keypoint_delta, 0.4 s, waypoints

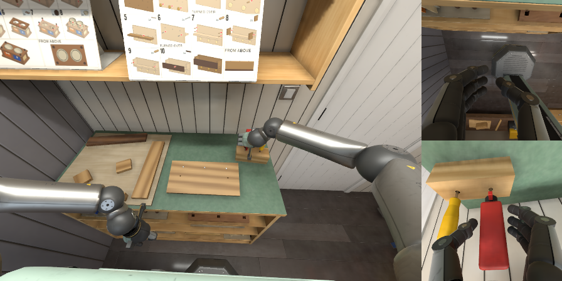R 207 618 568, 9 77 63, -99 0 14, 55, tips 0 -36 144, 23 37 146, 0 37 146, -23 37 146. L -268 739 136, 0 100 0, 100 0 -8, 14, tips 0 16 145, 23 -15 146, 0 -15 147, -23 -15 146. Base. Head 2 47. Camera 1641, 0 73 68, 100 0 0

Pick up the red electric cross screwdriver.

R501509506505499501495500501t500496501i500501500m500501501r500501500 L500500499505499500496499501t500501500i500499500m500500499r500500500 B500500500 E499500
